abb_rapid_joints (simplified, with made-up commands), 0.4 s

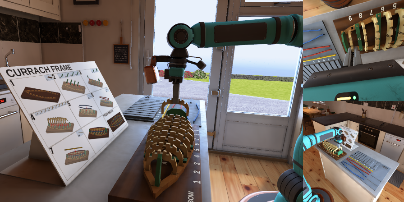R joints -9 -5 100 0 85 12, 598 83 139, -1 0 -100, 5 100 0, 5. Camera 573 828 309, 15 -96 -23, -99 -16 3
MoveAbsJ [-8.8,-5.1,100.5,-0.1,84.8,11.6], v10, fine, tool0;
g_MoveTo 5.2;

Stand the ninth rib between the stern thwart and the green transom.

MoveAbsJ [-9.5,-5.2,104.0,0.2,81.3,12.3], v100, fine, tool0;
g_MoveTo 0.2;
